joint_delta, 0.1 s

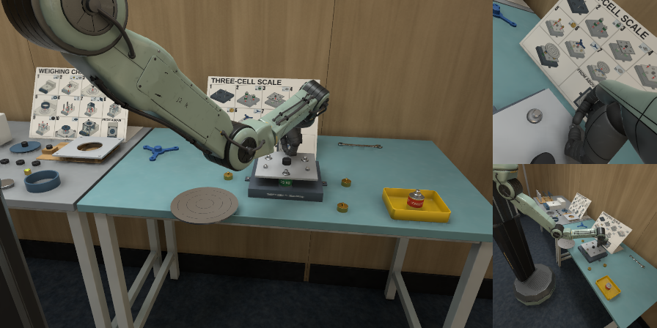R joints -18 41 62 29 -80 -52, 705 319 916, 0 0 -100, 33 94 0, 0, tips 22 43 128, 25 69 131, 8 52 84, -13 49 75. Torso joints 675. Base. Camera 19 -536 1405, 47 77 -44, 86 -52 0

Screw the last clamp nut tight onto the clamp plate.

R477448595403540691500t501506497i501493496m500500499r500500499 B500500500
